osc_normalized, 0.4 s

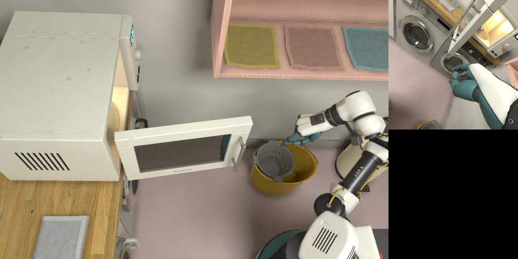R 263 -365 1011, 0 1 -100, 100 -1 0, 0, tips 33 78 94, 29 110 122, 6 40 64, -10 38 59, -22 37 55. Camera 666 146 1933, -4 -51 -86, -100 1 5

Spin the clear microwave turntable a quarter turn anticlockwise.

[0.397, -0.075, -0.001, 0.161, -0.102, -0.108, 1.00, 0.000, 0.000, 0.000, 0.000, 0.000, 0.000, 0.000, 0.000, 0.000, 0.000, 0.000, 0.000, 0.000, 0.000, 0.000]
